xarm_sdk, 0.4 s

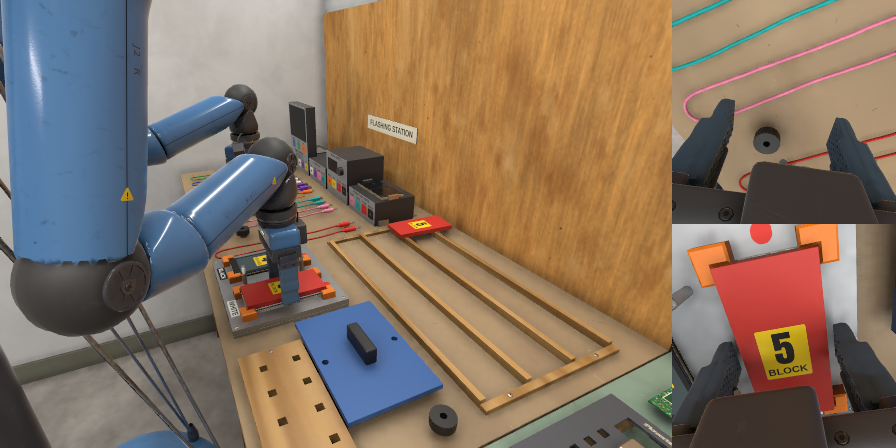R 278 -188 25, 0 0 -100, -61 -79 0, 77. L 519 80 76, 0 0 -100, 35 -94 0, 76. Base. Camera -176 -556 405, 79 45 -42, 48 -88 -2
right.set_servo_cartesian([277.8, -187.8, 25.3, 179.9, -0.1, -37.7])
right.set_gripper_position(692)
left.set_servo_cartesian([519.5, 80.2, 76.1, 180.0, -0.2, 20.7])
left.set_gripper_position(689)
base.move(0.0, 0.0, 0.0)

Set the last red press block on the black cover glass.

right.set_servo_cartesian([288.0, -190.7, 50.4, 180.0, -0.1, -37.7])
left.set_servo_cartesian([519.5, 80.1, 76.1, 180.0, -0.2, 20.7])
base.move(0.0, 0.1, 0.0)
